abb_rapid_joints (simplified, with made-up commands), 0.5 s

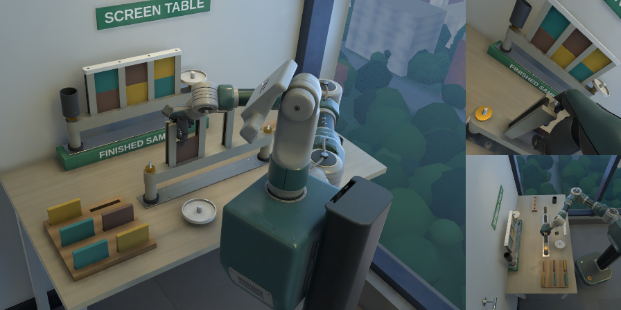R joints 93 65 -92 111 -125 75 -109, 570 -271 202, 2 0 -100, 94 -33 2, 22, tips 15 28 124, 24 65 126, 7 65 126, -10 41 58, -22 41 53. Torso joints 641. Base. Camera -297 678 1073, 47 -67 -58, -78 -62 7
MoveAbsJ [92.6,64.6,-92.3,110.8,-124.6,74.9,-109.4], v10, fine, tool0;
g_MoveTo 21.5;
Set_thumb [15.1,28.3,124.4];
Set_index [23.6,64.8,125.9];
Set_middle [6.9,64.9,125.5];
Set_ring [-9.7,40.7,58.3];
Set_little [-21.9,40.7,52.6];
Set_torso [640.8];
Set_base [0.0,0.0,0.0];

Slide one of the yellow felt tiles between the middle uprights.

MoveAbsJ [103.3,61.2,-87.4,109.1,-114.3,86.0,-113.9], v300, fine, tool0;
g_MoveTo 24.0;
Set_thumb [14.8,27.8,124.4];
Set_index [23.6,66.1,126.0];
Set_middle [6.9,66.4,125.6];
Set_ring [-9.7,40.9,63.7];
Set_little [-20.9,39.7,58.6];
Set_torso [639.3];
Set_base [0.0,-0.2,0.0];
